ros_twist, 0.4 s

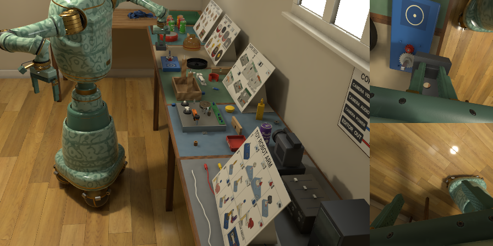R 127 -638 248, 1 1 -100, -94 35 0, 110. L 344 463 155, -1 0 -100, -94 -33 1, 23. Base. Camera 958 -1972 982, -15 86 -50, 98 20 6

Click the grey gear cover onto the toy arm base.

right_twist: {linear: {x: 0.000, y: 0.000, z: 0.000}, angular: {x: 0.00, y: 0.00, z: 0.00}}
right_gripper: {position: 0.110}
left_twist: {linear: {x: 0.110, y: 0.044, z: -0.016}, angular: {x: 0.02, y: 0.00, z: 0.00}}
left_gripper: {position: 0.013}
cmd_vel: {linear: {x: 0.000, y: 0.000}, angular: {z: 0.000}}
